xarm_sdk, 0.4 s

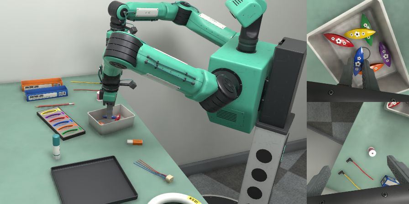R 614 61 225, 0 0 -100, 0 100 0, 110. L 511 266 45, 1 -1 -100, -44 90 -1, 17. Camera -268 1513 892, 37 -80 -46, -88 -46 8
right.set_servo_cartesian([614.1, 60.9, 225.0, -179.9, -0.1, 180.0])
right.set_gripper_position(850)
left.set_servo_cartesian([511.4, 265.8, 45.3, -179.5, 0.3, -153.7])
left.set_gripper_position(128)

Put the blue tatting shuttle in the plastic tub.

right.set_servo_cartesian([613.7, 61.1, 225.2, -179.9, -0.1, 180.0])
left.set_servo_cartesian([511.0, 265.7, 23.4, -179.4, 0.4, -154.0])
left.set_gripper_position(0)
